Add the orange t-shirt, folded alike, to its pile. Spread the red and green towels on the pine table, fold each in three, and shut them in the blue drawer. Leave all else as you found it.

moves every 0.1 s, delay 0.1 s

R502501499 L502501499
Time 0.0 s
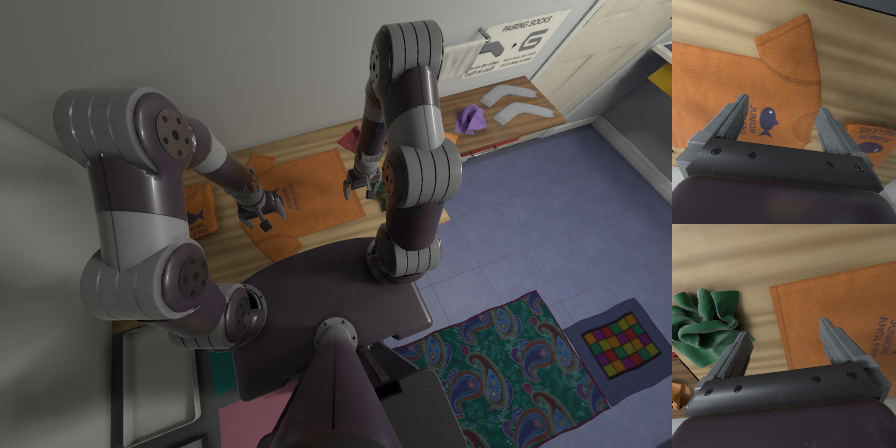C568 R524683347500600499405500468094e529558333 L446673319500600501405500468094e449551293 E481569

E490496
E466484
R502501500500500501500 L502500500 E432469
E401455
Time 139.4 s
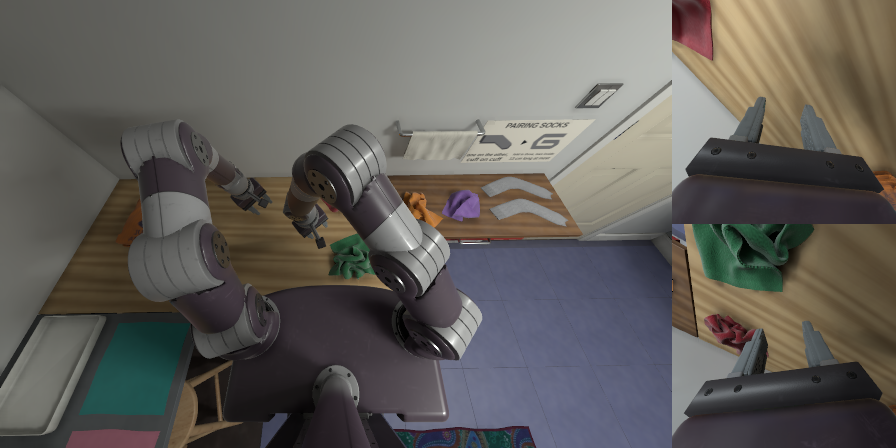C560 R485674339513597522422524442050e502560302 L433674366513597522428525435050e437564313 E500560

R510501500498506501497 L513502490498501501497
R519501499496508503500 L523501483497502503500
R523502499495511503500 L528503479496501504500
R522502501494512503500 L528506479495501503500
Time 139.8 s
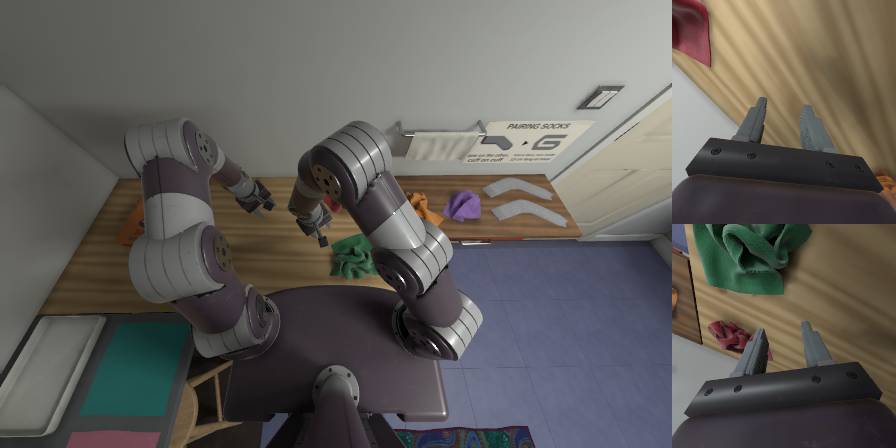C560 R489675339513598518417521448047e507559303 L439675362512597519427522435047e442562312 E500560

R521503501494512503500 L527507479495502503500
R521503501494512502500 L526508478495502503500
R522503500495512502497 L526508478495502503500
R522503500495512503500 L527508477495502503497
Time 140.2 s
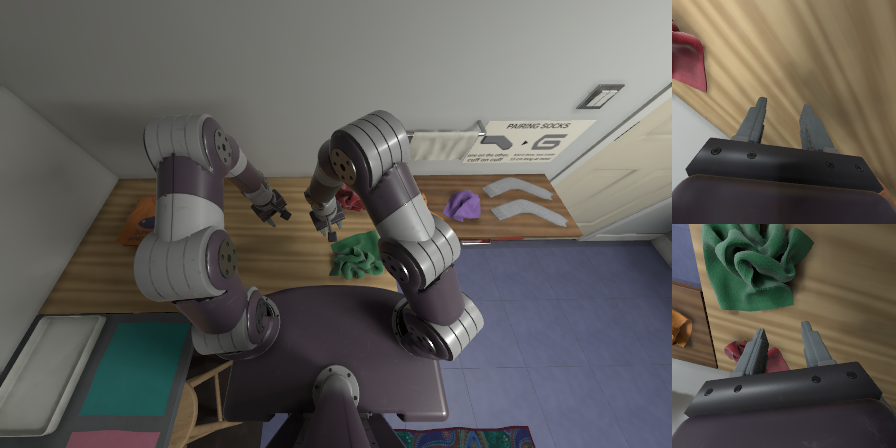C560 R498675340511599506408513462047e513559308 L451678352507599512425513436047e450561312 E500560

R523503500494512503500 L527508477495502503500
R522503501494512502500 L526509478495501502500
R522504502495512502500 L526510478495501502500
R522504502496512502500 L525510477496501502500
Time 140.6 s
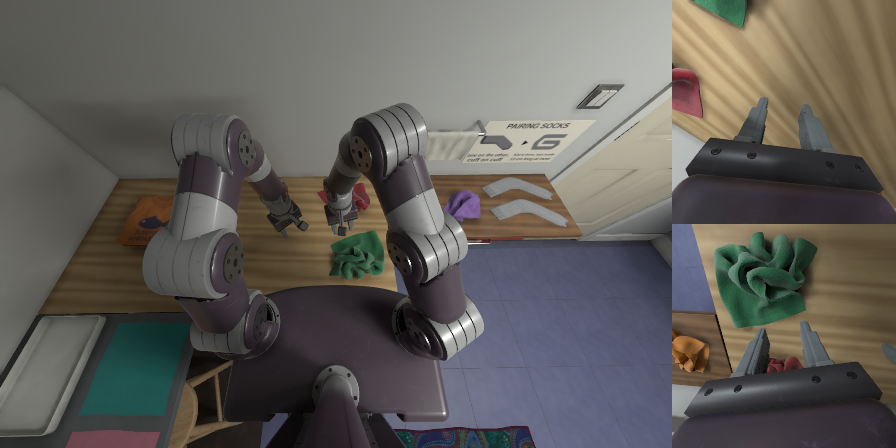C560 R508676340507600496402506480044e520559313 L462681343503600504423505437044e458561312 E500560

R522503501497513502500 L525511477497501501500
R522504502498513500500 L524512477
R523505503500513499500 L524513478
R523505503501514499500 L524514479500500500500
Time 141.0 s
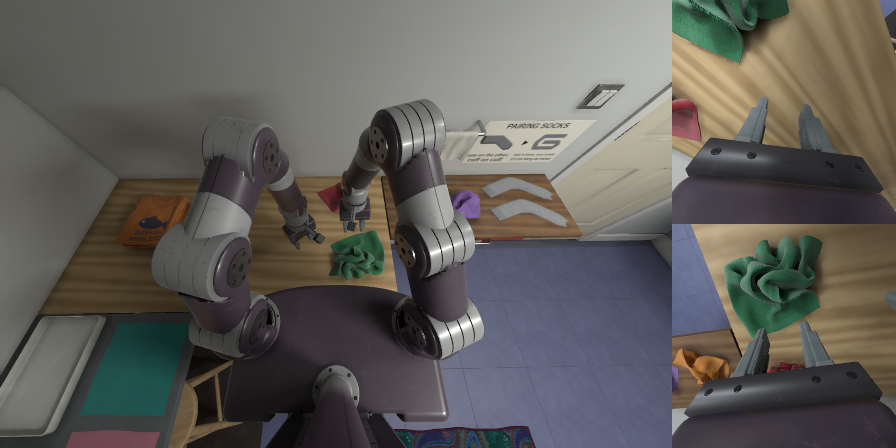C560 R517678341504599490400503499044e527560316 L473686333500600500422500438044e467563312 E500560

R522505503500514499500 L523515479
R522506503500513499500 L522516478
R522506503501513499500 L521516478
R520506503501512499500 L519514481
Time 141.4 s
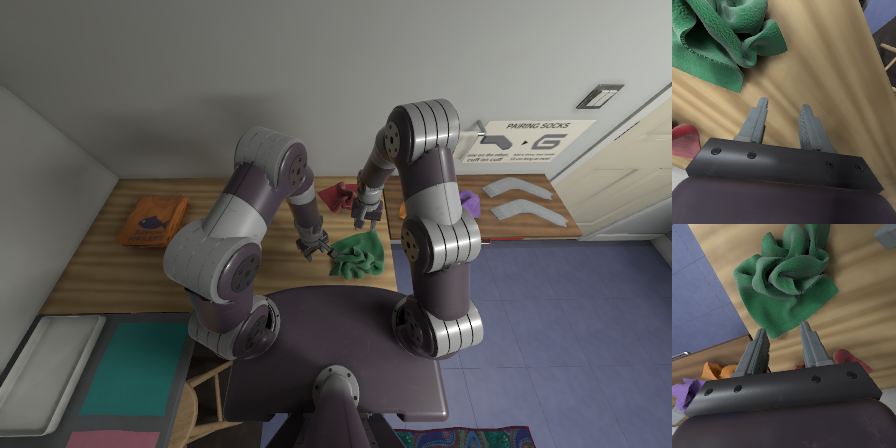C560 R527680343502599489402505520044e533561319 L483693323500600500421500438044e477568311 E500560

R517505502500510499500 L515513484
R512504502500507500500 L511510489
R507503501500505500500 L507506493
R503501499 L503502497
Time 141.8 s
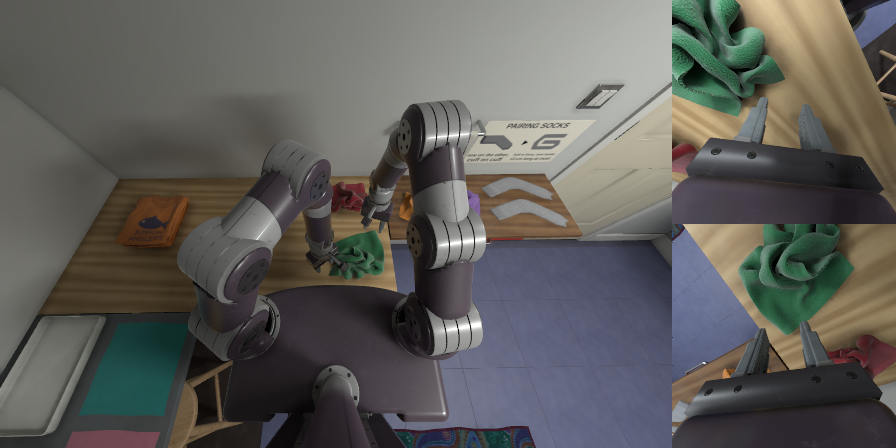C560 R534682345501599489406505535044e538562321 L490698316500600500422500438044e485572309 E500560

L501501499
hold
hold
R500501500
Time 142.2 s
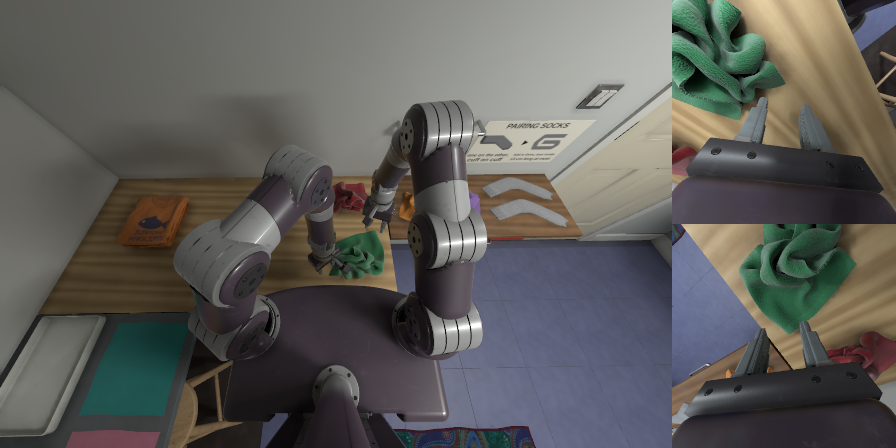C560 R535682345501599489407505537044e539562322 L491699316500600500422500438044e486573308 E500560

hold
L503505497500502500500
L508512494500507500500
L510516493500511500497
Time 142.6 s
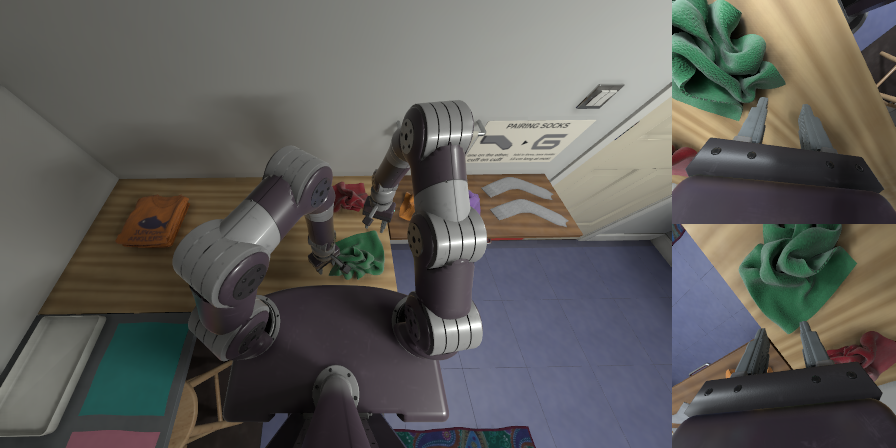C560 R536682345501599489407505536044e539562322 L492699315500600500421500439044e486574307 E500560

Re500499500 L508517494500512499500e503516491
Re500499500 L506516496500508499500e498515490
Re501499500 L503515497e499514495
Re500500500 L500515498500501500500e499513498
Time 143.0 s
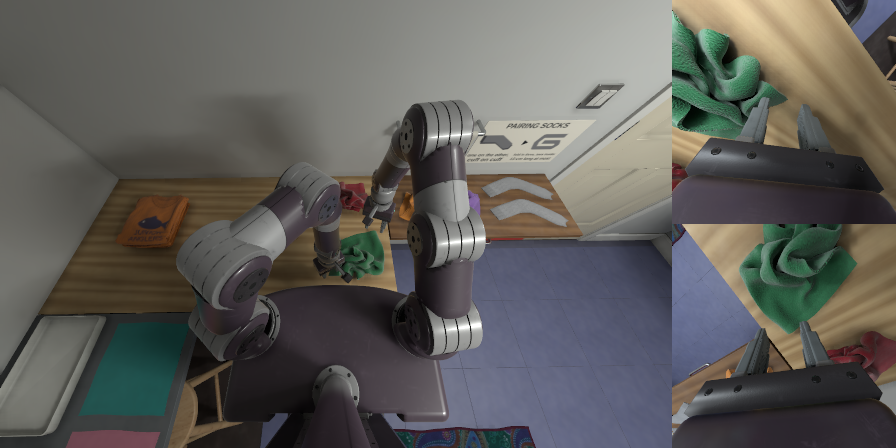C560 R535682345501599489407505536044e539562322 L495707313500600500412500452041e488581305 E500560

L500514499
L500514499
L500514499
L500510500
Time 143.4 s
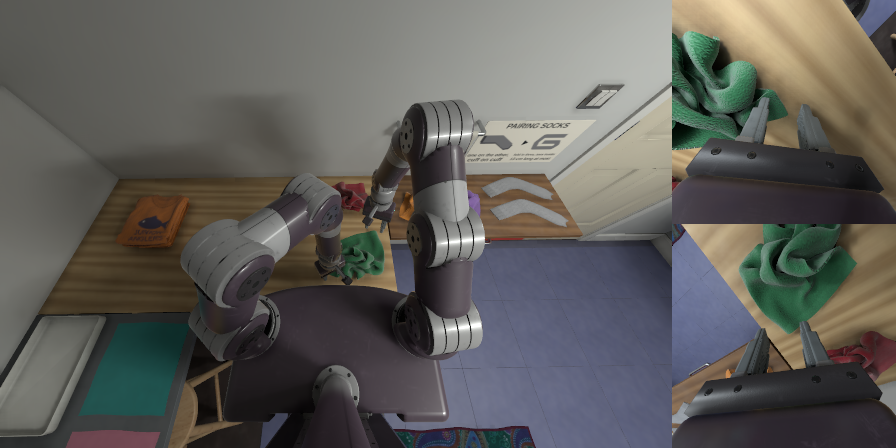C560 R535682345501599489407505536044e539562322 L495713313500600499412499452041e489587305 E500560

hold
hold
L499504499
hold
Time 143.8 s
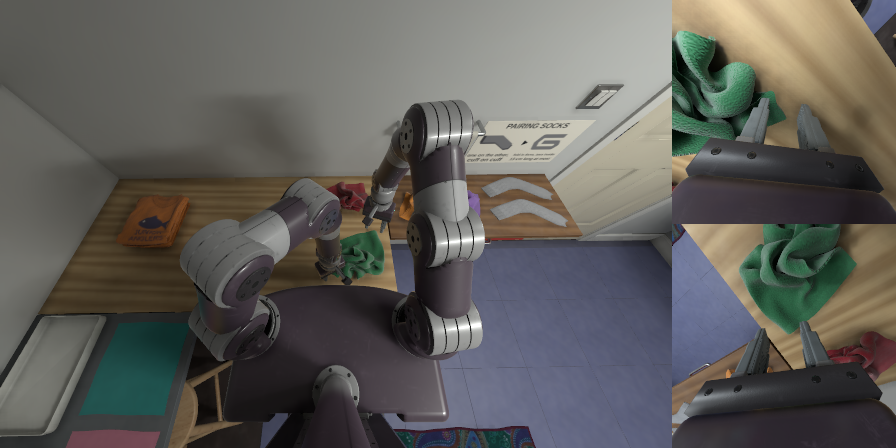C560 R536682345501599489407505536044e539562322 L496715313501600500412500453041e488589305 E500560

hold
L501504500500500500493
L502504501500500500484
L502504501
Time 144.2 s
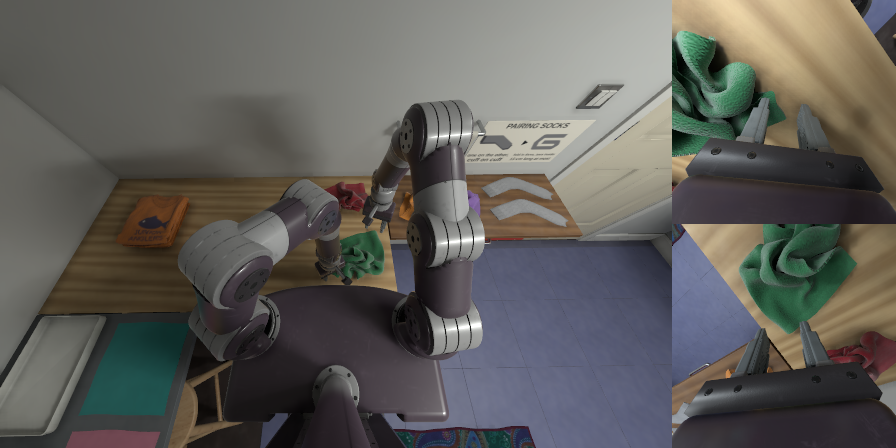C560 R536682345501599489407505536044e539562322 L496715313501600500412501453039e488589304 E500560

L501504499500500501492
L502504500
L501504499500500501492
L502504499
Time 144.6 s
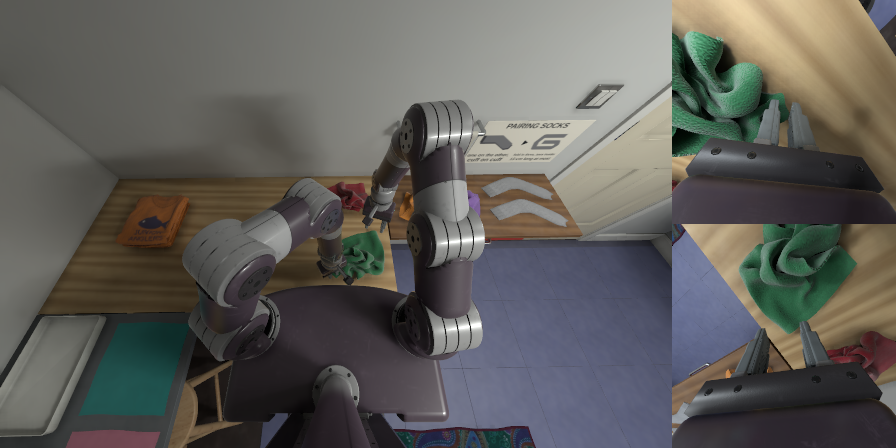C560 R535682345501599489407505536044e539562322 L497715314501600500412501453016e489589305 E500560

L501504499499500501495
hold
L499504498500500500500
hold
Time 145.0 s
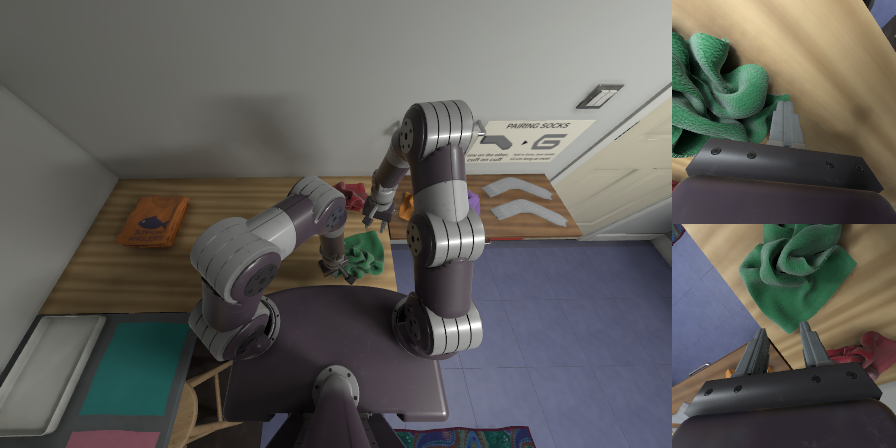C560 R535682345501599489407505536044e539562322 L498715315500600500412500453000e491589306 E500560

hold
hold
hold
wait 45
L499497498
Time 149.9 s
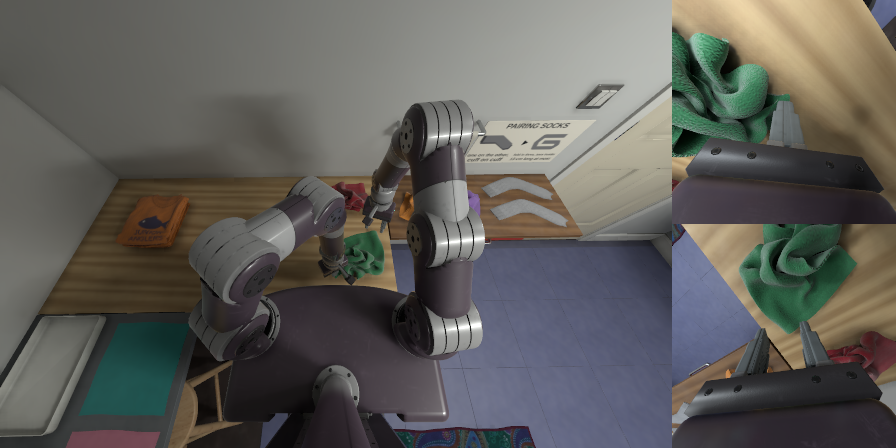C560 R536682345501599489407505536044e539562322 L498715315501600500412501453000e491589306 E500560

L499490498500500500530
L497486497
L494484496500500500540
L494488497500500500518
